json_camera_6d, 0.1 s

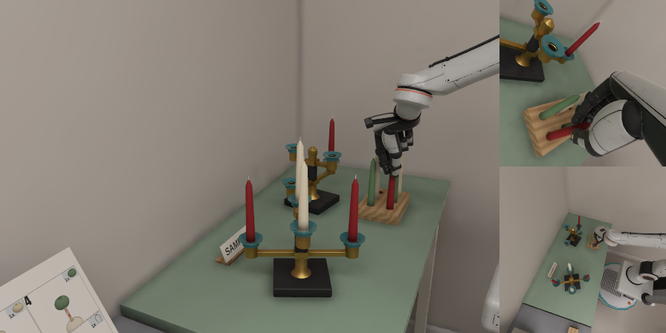R 406 6 1295, 22 89 40, -12 -39 91, 5, tips 22 50 176, 34 77 178, 9 77 178, -14 57 86, -30 57 78. Base. Camera 627, -3 -94 -34
{"arm": {"position": [0.406, 0.006, 1.295], "rotation": [-0.968, 0.249, -0.024, -0.122, -0.386, 0.914], "gripper": 0.005, "thumb": [0.022, 0.050, 0.176], "index": [0.034, 0.077, 0.178], "middle": [0.009, 0.077, 0.178], "ring": [-0.014, 0.057, 0.086], "little": [-0.030, 0.057, 0.078]}, "base": [0.000, 0.000, 0.000]}

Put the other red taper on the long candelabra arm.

{"arm": {"position": [0.405, -0.013, 1.289], "rotation": [-0.968, 0.248, -0.024, -0.122, -0.386, 0.914], "gripper": 0.000, "thumb": [0.023, 0.061, 0.173], "index": [0.033, 0.072, 0.176], "middle": [0.009, 0.070, 0.175], "ring": [-0.014, 0.058, 0.082], "little": [-0.030, 0.058, 0.075]}, "base": [0.000, 0.000, 0.000]}
